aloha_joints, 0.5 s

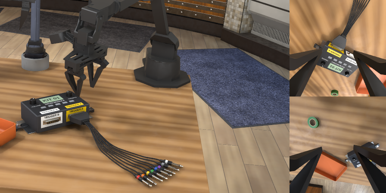R joints 61 35 36 0 113 60, 293 -42 1038, -3 -6 -100, -3 100 -6, 66. L joints 33 32 62 5 88 -91, 472 185 926, -8 -6 -99, 84 -55 -4, 66. Camera 1562 187 1398, -90 14 -41, 11 99 9
[0.568, 0.558, 1.087, 0.094, 1.537, -1.584, 1.00, 1.072, 0.602, 0.631, 0.002, 1.980, 1.039, 1.00]

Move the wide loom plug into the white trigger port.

[0.578, 0.616, 1.120, 0.103, 1.477, -2.019, 1.00, 1.072, 0.602, 0.631, 0.002, 1.980, 1.039, 1.00]
